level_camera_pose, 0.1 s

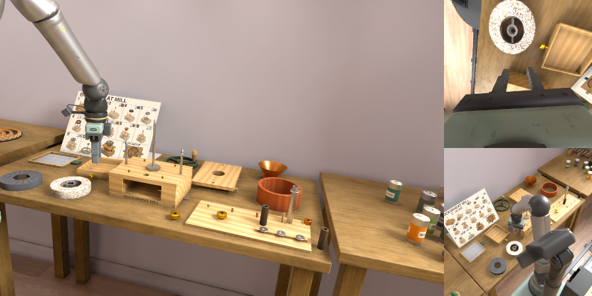R -378 378 987, 0 100 -1, -21 1 98, 41. Base. Camera 499, 3 30 95, 99 -10 0
R406595497500600499479501598041 B500500500

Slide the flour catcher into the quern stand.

R400602505499600500493500600041
